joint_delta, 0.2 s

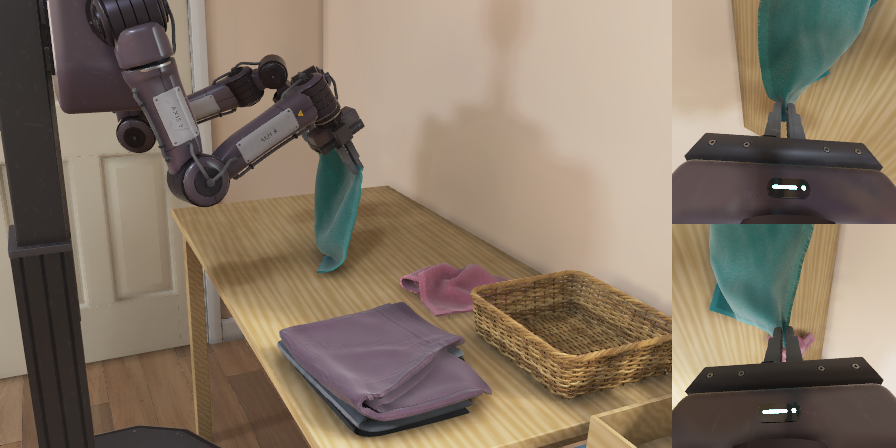R joints 14 3 -12 107 -60 -90 -19, 541 -106 243, 51 0 -86, 86 2 51, 5. L joints 9 11 -25 113 7 -89 -70, 538 120 249, 52 1 -86, -86 0 -52, 7. Torso joints 853. Base. Camera -92 -1454 623, 38 87 -33, 92 -40 1

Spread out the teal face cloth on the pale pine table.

R513495512515500496493498 L523500499501497498504498
